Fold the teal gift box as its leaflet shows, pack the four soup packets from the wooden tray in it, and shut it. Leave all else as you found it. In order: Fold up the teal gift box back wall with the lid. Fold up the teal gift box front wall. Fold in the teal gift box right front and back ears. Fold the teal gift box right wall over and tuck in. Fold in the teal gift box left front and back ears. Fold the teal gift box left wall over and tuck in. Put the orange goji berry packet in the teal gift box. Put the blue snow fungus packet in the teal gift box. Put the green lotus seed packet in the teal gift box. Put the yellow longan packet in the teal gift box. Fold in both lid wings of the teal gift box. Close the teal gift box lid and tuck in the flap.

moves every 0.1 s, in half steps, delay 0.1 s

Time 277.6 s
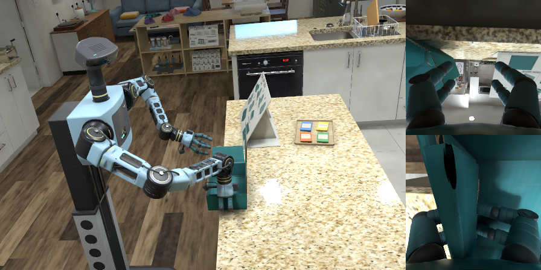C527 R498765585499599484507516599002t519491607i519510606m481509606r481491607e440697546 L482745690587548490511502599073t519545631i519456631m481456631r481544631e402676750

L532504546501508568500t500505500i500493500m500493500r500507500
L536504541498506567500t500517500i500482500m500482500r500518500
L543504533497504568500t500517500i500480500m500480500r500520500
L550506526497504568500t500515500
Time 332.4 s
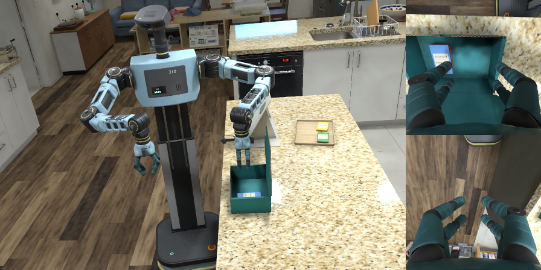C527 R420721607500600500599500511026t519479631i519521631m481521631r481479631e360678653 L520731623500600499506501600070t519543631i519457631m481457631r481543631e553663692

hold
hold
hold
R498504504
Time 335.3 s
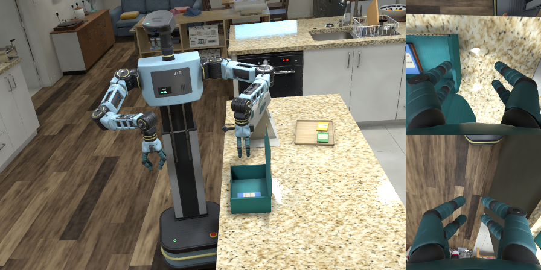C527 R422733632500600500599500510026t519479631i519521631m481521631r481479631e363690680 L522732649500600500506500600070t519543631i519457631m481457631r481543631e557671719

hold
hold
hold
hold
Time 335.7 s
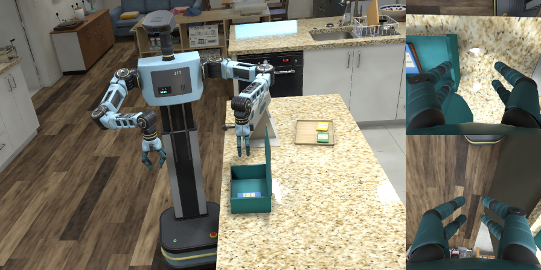C527 R422732634500600500599500511026t519479631i519521631m481521631r481479631e362690680 L523731651500600500506500600070t519543631i519457631m481457631r481543631e557671719

hold
hold
hold
hold
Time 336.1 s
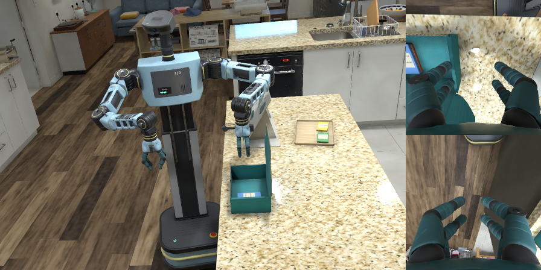C527 R422732634500600500599500511026t519479631i519521631m481521631r481479631e362690680 L522731651500600500506500600070t519543631i519457631m481457631r481543631e557671719

L518504526500470500500
L538510551500440500500
L566512576500416500500
L586508591500410500500
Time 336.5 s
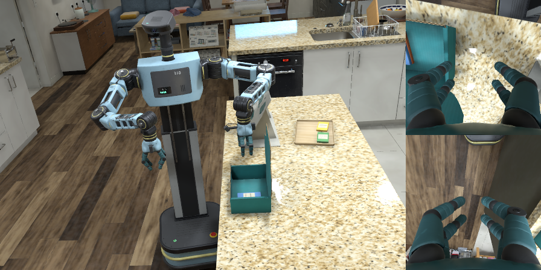C527 R422732634500600500599500511026t519479631i519521631m481521631r481479631e362690680 L527733657500600500481500598070t519543631i519457631m481457631r481543631e561671726

L607504601500410500500
L623502602500414500500
L639502591503420500500
L650504575503426500500
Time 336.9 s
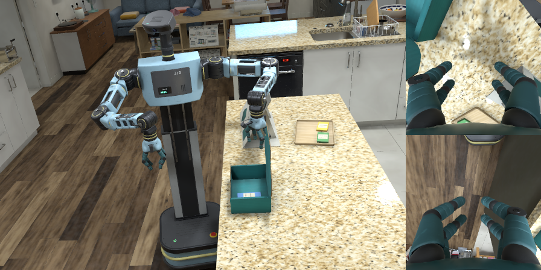C527 R422732634500600500599500511026t519479631i519521631m481521631r481479631e362690680 L547734672500600499437501578070t519543631i519457631m481457631r481543631e567669746

L662504553502434499500
L668506538502440499500
L667508537502450499500
L663510545500458497500
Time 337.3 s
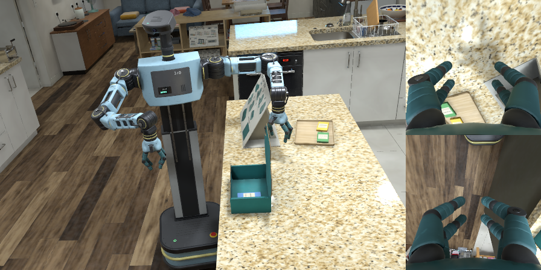C527 R422732634500600500599500511026t519479631i519521631m481521631r481479631e362690680 L573735680499600500414499551070t519543631i519457631m481457631r481543631e567668755

L653512561500468497500
L643514578499478498500
L635516591499484498500
L632518598500488497500
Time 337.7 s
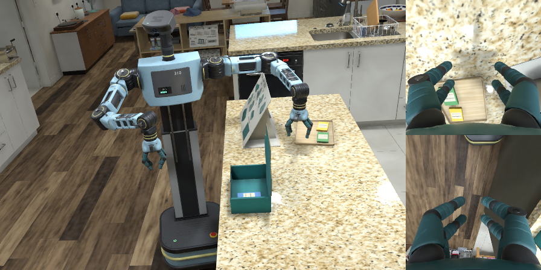C527 R422732634500600500599500511026t519479631i519521631m481521631r481479631e362690680 L598737690499600500407499537070t519543631i519457631m481457631r481543631e567667759

L630520599500490497500
L630520599500490497500
L630520599500490497500
L623518595499490496500
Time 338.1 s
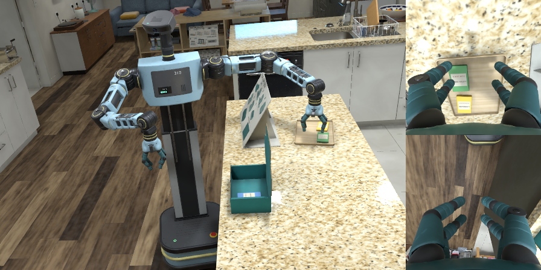C527 R422732634500600500599500511026t519479631i519521631m481521631r481479631e362690680 L619741706498600500405499531070t519543631i519457631m481457631r481543631e567668759

L588512570
hold
hold
L501498504
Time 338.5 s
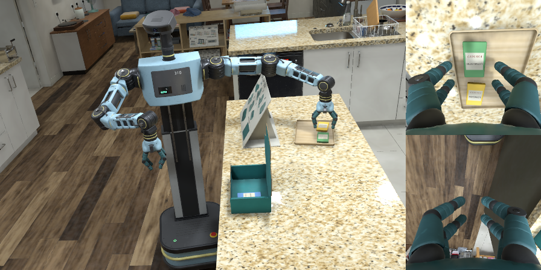C527 R422732634500600500599500511026t519479631i519521631m481521631r481479631e362690681 L631743715500600500404500528070t519543631i519457631m481457631r481543631e567670755

hold
hold
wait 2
L497500500
L494500499
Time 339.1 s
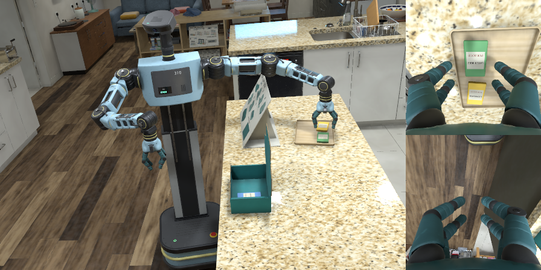C527 R422732634500600500599500511026t519479631i519521631m481521631r481479631e362690680 L631743715500600500404500528070t519543631i519457631m481457631r481543631e567670755

hold
L496498501
hold
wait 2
L494522502t500498500i500503500m500503500r500496500
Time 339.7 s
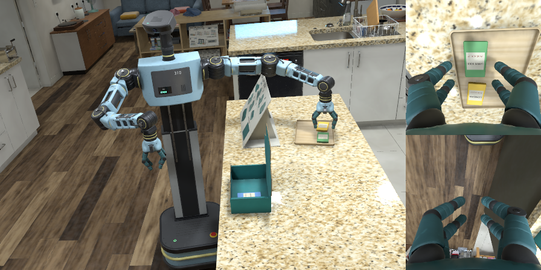C527 R422732634500600500599500511026t519479631i519521631m481521631r481479631e362690680 L631743715500600500404500528070t519543631i519457631m481457631r481543631e567670755

L490546502t500492500i500511500m500511500r500488500
L488562504t500497500i500505500m500505500r500495500
L491562504500498500500t500490499i500514499m500514499r500486499
L493552505t500502500i500497500m500497500r500504500
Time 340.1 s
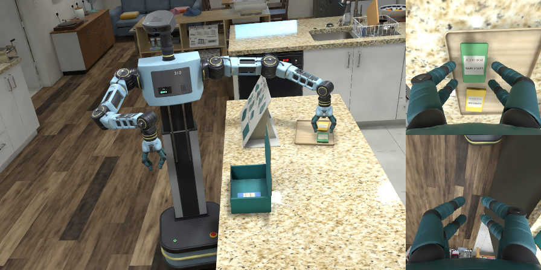C527 R422732634500600500599500511026t519479631i519521631m481521631r481479631e362690680 L630751715500600500404500528057t519537631i519464631m481464631r481535631e567672753

L495542503
L495536503
L497530502
L497520502
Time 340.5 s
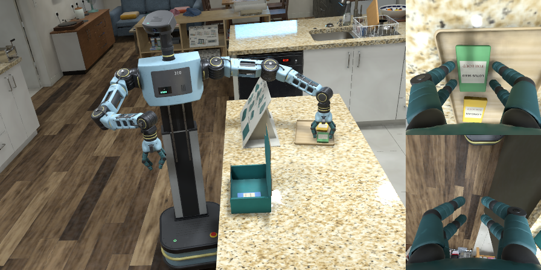C527 R422732634500600500599500511026t519479631i519521631m481521631r481479631e362690680 L629758715500600500404500527062t519539631i519461631m481461631r481539631e566675750

hold
L497502502
Lt500495500i500505500m500505500r500495500
hold
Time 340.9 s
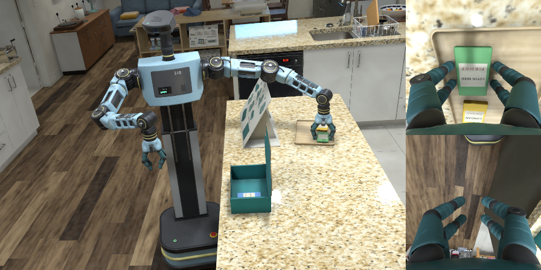C527 R422732634500600500599500511026t519479631i519521631m481521631r481479631e362690680 L629760715500600500404500527062t519539631i519461631m481461631r481539631e566676749

Lt500495500
Lt500495500i500505500m500505500r500495500
Lt500499500i500501500m500505500r500495500
Lm500500499
Lt500494499i500509499m500509499r500491499
Lt500488498i500519497m500518497r500482497
Lt500483497i500526494m500526495r500475495
Lr500476494
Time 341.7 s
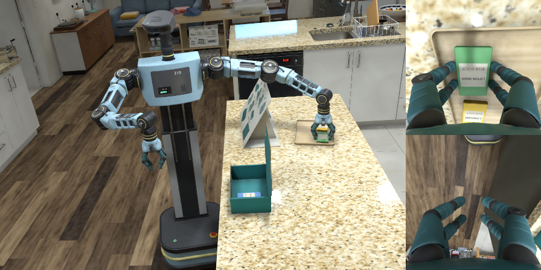C527 R422732634500600500599500511026t519479631i519521631m481521631r481479631e362690680 L629760715500600500404500527052t519534631i519466631m481466631r481534631e566676749

hold
Lm500523494
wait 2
L494472499
L489446495500502500500
L474428484
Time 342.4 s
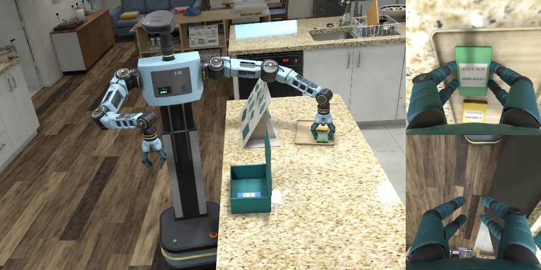C527 R422732634500600500599500511026t519479631i519521631m481521631r481479631e362690680 L629757714500600500404500527051t519533631i519466631m481466631r481534631e567674751

L454426469500504500500
L424436448500506500500
L401446428500508500500
L383454413498510501500
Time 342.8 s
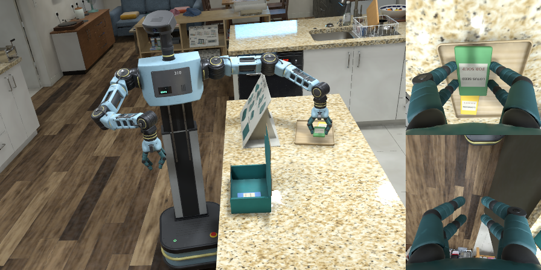C527 R422732634500600500599500511026t519479631i519521631m481521631r481479631e362690680 L619746707501600500405501530051t519533631i519466631m481466631r481534631e567668759

L376458406500510503500
L371460403500512503500
L367460405500512503500
L364462410500514503500
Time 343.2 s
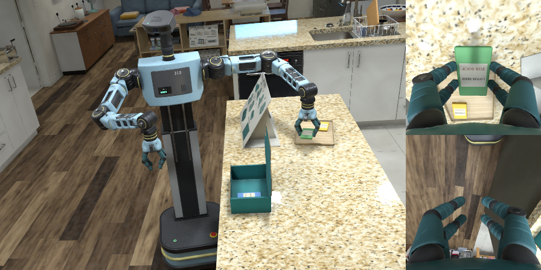C527 R422732634500600500599500511026t519479631i519521631m481521631r481479631e362690680 L600740692501600500407501536051t519533631i519466631m481466631r481534631e567667760

L361466419500518503500
L353472437500526500500
L346478454500534500500
L340484470500542500500
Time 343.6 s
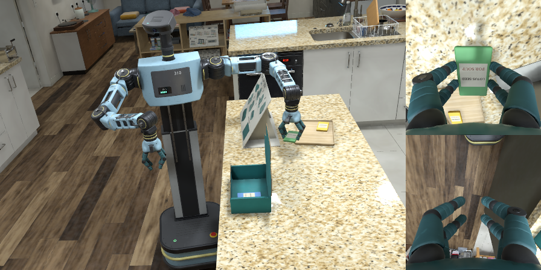C527 R422732634500600500599500511026t519479631i519521631m481521631r481479631e362690680 L577735680501600500412501548051t519533631i519466631m481466631r481534631e567668756

L338488474500550503500
L342492466500556503500
L346496451502562503500e495518423
L356498430501568502500
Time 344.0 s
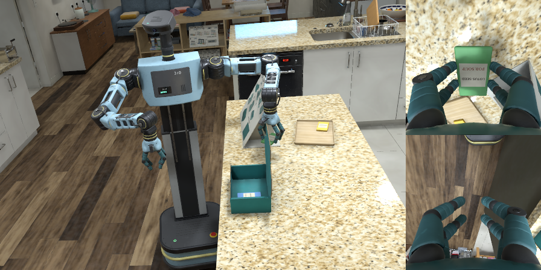C527 R422732634500600500599500511026t519479631i519521631m481521631r481479631e362690680 L551734674501600500430501571051t519533631i519466631m481466631r481534631e567670749

L368498412501572502500
L387500394500572500500
L406500380498568501500
L429502364498562501500
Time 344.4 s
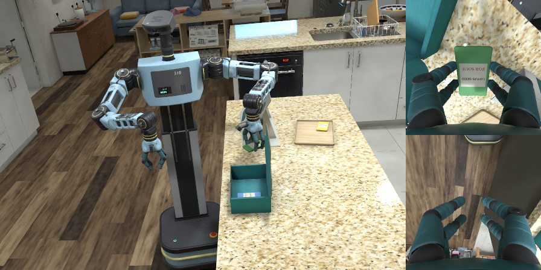C527 R422732634500600500599500511026t519479631i519521631m481521631r481479631e362690680 L532734658501600501463500593051t519533631i519466631m481466631r481534631e561674729

L448504353498558501500
L463510350498552501500e402508371
L472516356497546500500
L483534375497538500500
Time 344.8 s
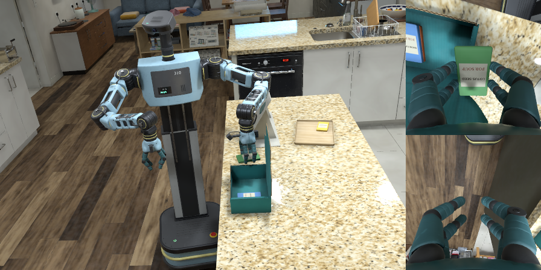C527 R422732634500600500599500511026t519479631i519521631m481521631r481479631e362690680 L525736634499600502493498600051t519533631i519466631m481466631r481534631e547676707

L490552399496528498500
L499576432
L504592461496508498500
L507592483
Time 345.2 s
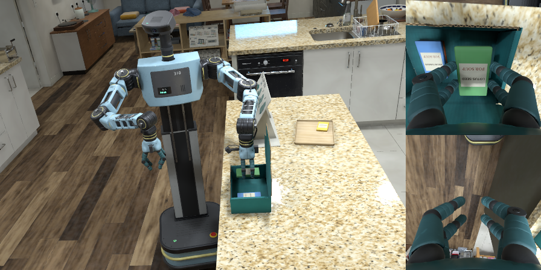C527 R422732634500600500599500511026t519479631i519521631m481521631r481479631e362690681 L524746620500600502506498600051t519533631i519466631m481466631r481534631e530680695

L505584497
L504566502
L502550503
L501530504
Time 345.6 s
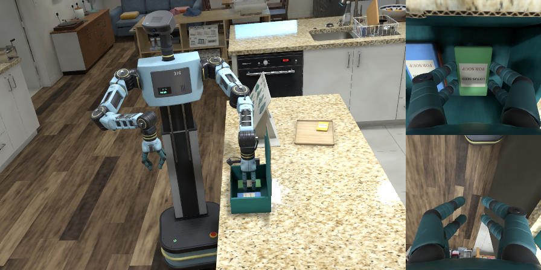C527 R422732634500600500599500511026t519479631i519521631m481521631r481479631e362690681 L524758619500600501506499600051t519533631i519466631m481466631r481534631e522685693

hold
hold
hold
Lt500489498i500518496m500518496r500482496
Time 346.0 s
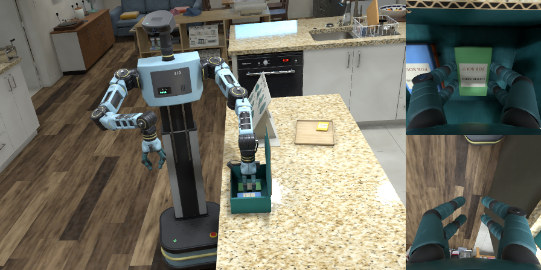C527 R422732634500600500599500511026t519479631i519521631m481521631r481479631e362690681 L524760619500600500506500600052t519534631i519466631m481466631r481534631e521686693

Lt500496499i500506499m500506499r500494499
Lt500501500i500499500m500499500r500501500
Lt500503500i500497500m500497500r500503500
Lt500505500i500495500m500495500r500505500
Lt500508500i500491500m500491500r500508500
Li500490500m500491500
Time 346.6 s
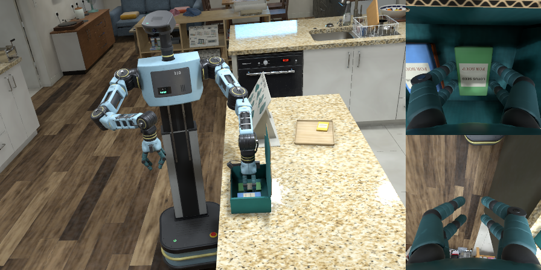C527 R422732634500600500599500511026t519479631i519521631m481521631r481479631e362690680 L525760619500600500506500600059t519538631i519463631m481463631r481538631e521686693

Lt500504500i500491500m500491500r500504500
Li500494500m500494500
Li500496500
L499494506i500498500
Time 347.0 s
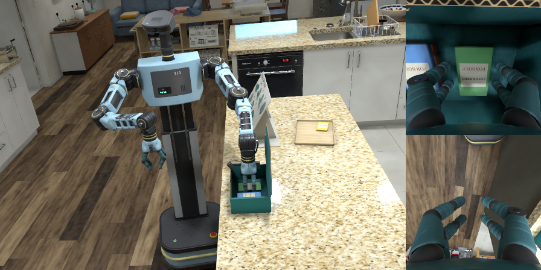C527 R422732634500600500599500511026t519479631i519521631m481521631r481479631e362690680 L525760619500600500506500600073t519543631i519454631m481454631r481543631e521686693

L499466506i500499500m500499500
L497434507i500502500m500502500
L494404509i500503500m500504500
L494392519500496500500i500504500e557454519
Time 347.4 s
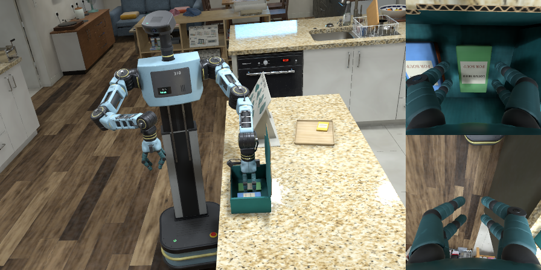C527 R422732634500600500599500511026t519479631i519521631m481521631r481479631e362690680 L525754618500600500506500600074t519543631i519454631m481454631r481543631e527683695

L497396541500490500500e575456533
L501412570501482502500e592462551
L510436608501472502500
L515458641501464502500
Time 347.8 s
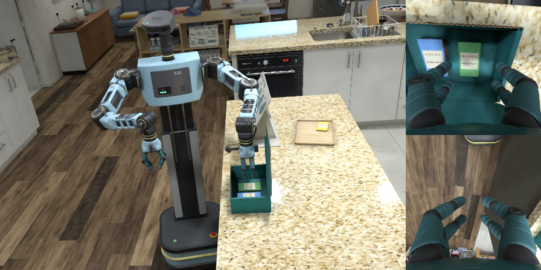C527 R422732634500600500599500511026t519479631i519521631m481521631r481479631e362690681 L524739625501600499500501600071t519543631i519457631m481457631r481543631e542677703

L526476663501458502500
L534484671504452502500
L551490664504446502500
L572492652504440502500
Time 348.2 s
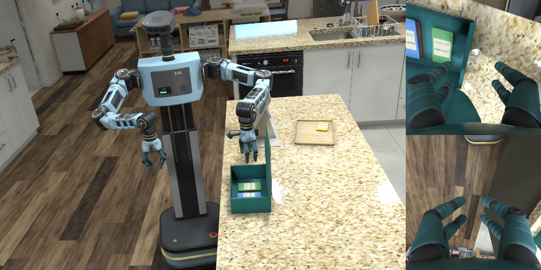C527 R422732634500600500599500511026t519479631i519521631m481521631r481479631e362690680 L529734650501600498476502597070t519543631i519457631m481457631r481543631e559675725

L597496635504434502500
L619498617504430502500
L637502595504430502500
L651502573503432500500
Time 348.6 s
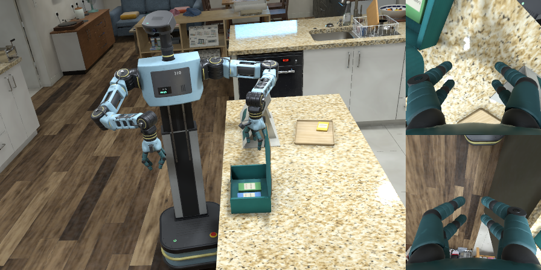C527 R422732634500600500599500511026t519479631i519521631m481521631r481479631e362690680 L545734671500600499443501582070t519543631i519457631m481457631r481543631e567671747

L660504551502440499500
L664504539502446499500
L659506542502456499500
L648508555502464499500
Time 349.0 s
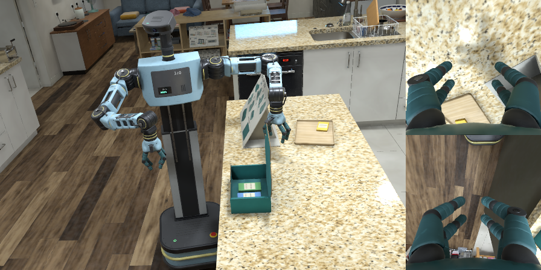C527 R422732634500600500599500511026t519479631i519521631m481521631r481479631e362690680 L571735679499600500419499559070t519543631i519457631m481457631r481543631e567668756

L634510580500474497500
L619510600499482498500
L609512617499488498500e495482562
L603512623499492498500e492486559
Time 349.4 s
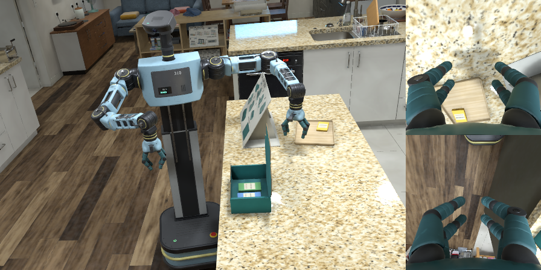C527 R422732634500600500599500511026t519479631i519521631m481521631r481479631e362690680 L593737691499600500411499546070t519543631i519457631m481457631r481543631e567665764

L600512625500494497500
L601512627500494497500
L601512627500494497500
L601512627502492499500
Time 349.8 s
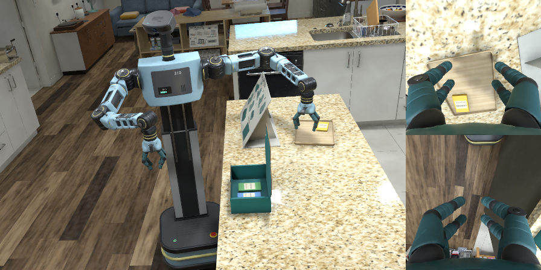C527 R422732634500600500599500511026t519479631i519521631m481521631r481479631e362690680 L610739711499600500410500543070t519543631i519457631m481457631r481543631e565663771

L599512628502492499500
L598512626502492499500
L598512626500494497500
L594512620500494497500
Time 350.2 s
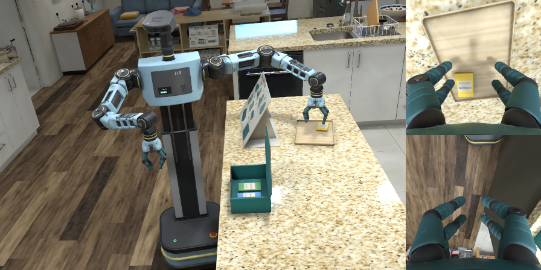C527 R422732634500600500599500511026t519479631i519521631m481521631r481479631e362690680 L626742732499600500408499539070t519543631i519457631m481457631r481543631e565664771

L568508587
L538502547
hold
hold
